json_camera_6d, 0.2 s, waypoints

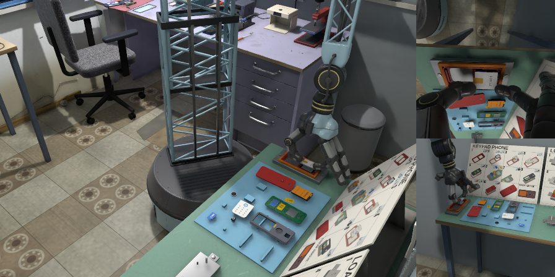R 305 80 1143, -12 91 41, 77 34 -54, 34, tips 0 -30 157, 30 114 165, 0 28 160, -30 119 162. Camera 798, 0 -79 -61
{"arm": {"position": [0.305, 0.080, 1.143], "rotation": [0.627, -0.246, 0.739, 0.769, 0.345, -0.538], "gripper": 0.034, "thumb": [0.000, -0.030, 0.157], "index": [0.030, 0.114, 0.165], "middle": [0.000, 0.028, 0.160], "ring": [-0.030, 0.119, 0.162]}}

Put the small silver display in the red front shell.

{"arm": {"position": [0.304, 0.084, 1.144], "rotation": [0.635, -0.276, 0.722, 0.767, 0.339, -0.545], "gripper": 0.033, "thumb": [0.000, -0.030, 0.157], "index": [0.030, 0.114, 0.165], "middle": [0.000, 0.027, 0.159], "ring": [-0.030, 0.119, 0.162]}}
